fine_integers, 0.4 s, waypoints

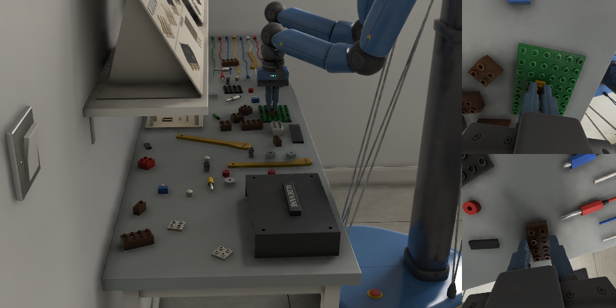R 363 -380 812, 0 0 -100, -18 -98 0, 32. L 396 -99 808, 0 0 -100, -100 0 0, 8. Base. Camera 576 1743 1505, -3 -91 -42, -100 3 -1
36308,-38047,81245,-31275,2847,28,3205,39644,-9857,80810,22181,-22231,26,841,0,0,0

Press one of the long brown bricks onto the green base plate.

36322,-38051,81250,-31262,2983,32,1405,39654,-9863,80084,22182,-22227,20,1,1,3,3
